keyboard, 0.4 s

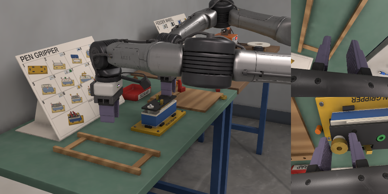R 82 418 1308, 0 100 0, -37 0 -93, 33. L -101 379 962, 0 100 0, -22 0 -98, 31. Base. Camera 518, 0 32 95, 100 0 0

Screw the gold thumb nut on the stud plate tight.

R> q45
